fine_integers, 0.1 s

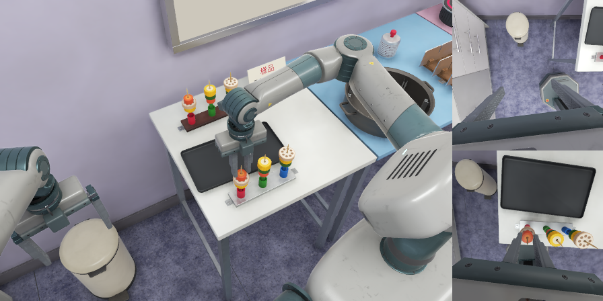R 515 -40 146, 0 0 -100, -23 -97 0, 30. L 496 416 295, 0 0 -100, 0 -100 0, 128. Base. Camera 20 338 1014, 52 -35 -78, -59 -81 -3
51516,-4046,14646,31212,-3570,-23,3011,49649,41564,29460,31397,-2,-33,12800,0,0,0

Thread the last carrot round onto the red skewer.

54858,-4880,16394,31196,-3579,-23,3011,49615,41562,29464,31410,-2,-22,12800,4,0,-2
